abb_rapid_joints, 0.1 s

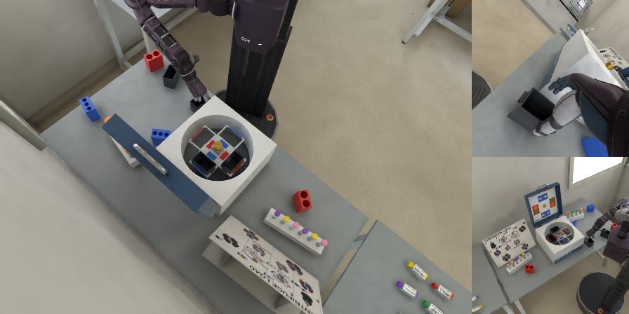R joints 81 76 -121 136 52 -27 9, 311 -154 828, 2 4 -100, 45 89 5, 74, tips 12 -4 104, 20 83 105, 5 83 106, -8 34 55, -18 33 50. Torso joints 640. Base. Camera 997 127 1932, -39 -4 -92, -31 95 10
MoveAbsJ [81.4,76.3,-120.6,136.3,52.2,-26.6,8.8], vmax, fine, tool0;
g_MoveTo 74.1;
Set_thumb [12.5,-4.0,104.5];
Set_index [20.2,82.5,105.4];
Set_middle [5.4,83.0,105.7];
Set_ring [-8.1,33.7,55.3];
Set_little [-17.9,32.9,50.2];
Set_torso [639.6];
Set_base [0.0,0.0,0.0];

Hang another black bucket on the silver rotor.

MoveAbsJ [82.5,75.4,-120.0,137.2,52.8,-30.1,10.1], vmax, fine, tool0;
g_MoveTo 74.3;
Set_index [20.1,82.5,105.4];
Set_middle [5.3,82.8,105.7];
Set_ring [-8.0,33.7,54.7];
Set_little [-17.3,32.8,49.7];
Set_base [0.1,-0.1,0.0];
